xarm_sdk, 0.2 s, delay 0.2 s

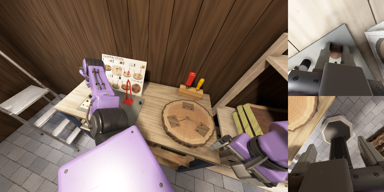R 356 -44 277, 0 0 -100, 0 -100 0, 94. L 49 841 26, 0 10 -100, 100 -4 0, 28. Base. Head 58 49. Camera 91 66 664, 35 56 -75, 85 -53 0
right.set_servo_cartesian([356.2, -43.6, 277.2, -180.0, 0.0, -0.1])
right.set_gripper_position(850)
left.set_servo_cartesian([49.2, 840.9, 26.2, -179.8, -5.6, 87.4])
left.set_gripper_position(252)
base.move(0.0, 0.0, 0.0)
head.move(58.0, 48.9)

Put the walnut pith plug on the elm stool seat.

right.set_servo_cartesian([356.2, -43.5, 277.3, -180.0, 0.0, -0.1])
left.set_servo_cartesian([73.8, 808.7, 136.5, -179.3, -4.9, 80.0])
left.set_gripper_position(0)
base.move(-0.2, 0.0, 0.0)
